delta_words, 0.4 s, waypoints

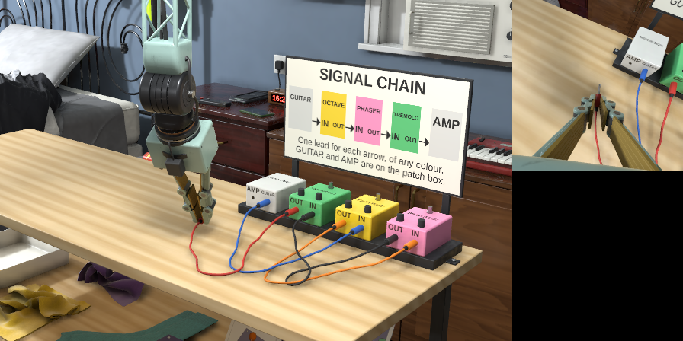R -114 594 1627, 15 88 45, 95 0 -32, 12. Camera 640, 0 29 96, 100 -1 0

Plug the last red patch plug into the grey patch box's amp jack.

R right 37 up 20 away 17 cw 15 close 12
